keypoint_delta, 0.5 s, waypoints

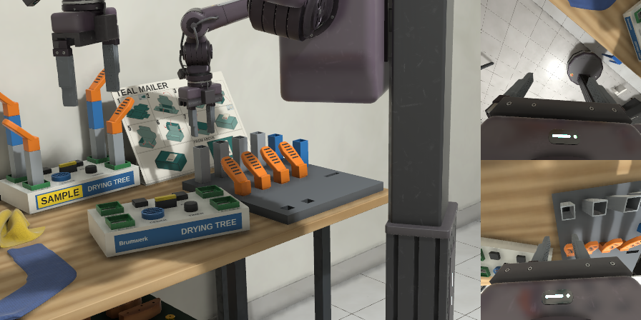R -120 436 1918, 1 100 0, 78 0 63, 43. L -233 183 1110, 0 100 0, 36 0 93, 110. Base. Camera 616, -1 26 96, 100 4 0

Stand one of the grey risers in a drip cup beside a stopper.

R490529547499500494501500505 L500500500499500500499500500 B500500500
